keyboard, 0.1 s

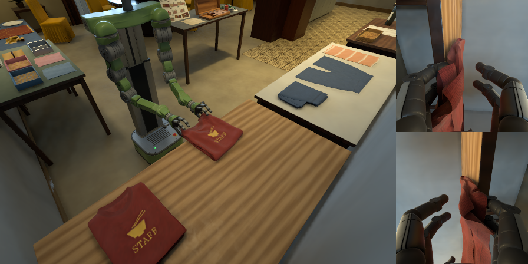R -92 857 858, 70 5 -72, -4 100 4, 45, tips 19 -31 147, 18 30 146, -18 30 146, -18 -30 146. L 55 855 992, 70 4 -71, 3 -100 -3, 45, tips 19 31 146, 18 -30 146, -18 -30 146, -18 30 146. Base. Camera 1694, -1 71 70, 100 2 0

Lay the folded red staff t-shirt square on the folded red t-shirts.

R> f1 w1 x5 thumb 0 -1 0 index 0 3 0 middle 0 3 0 ring 0 -3 0 L> a1 f1 x5 thumb 0 1 1 index 0 -4 0 middle 0 -3 0 ring 0 4 0
